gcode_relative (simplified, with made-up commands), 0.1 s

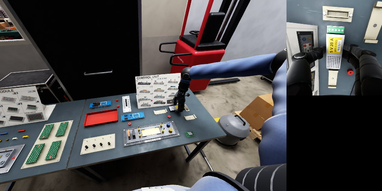R 699 -454 29, 0 0 -100, -100 1 0, 44, tips 0 -33 176, 15 33 178, -15 33 178. Base. Head -12 43. Camera 138 -25 778, 71 -14 -69, -20 -98 0

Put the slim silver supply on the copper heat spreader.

G91 G1 X-0.6 Y2.1 Z8.0 A0.0 B0.0 C0.0 S28.7
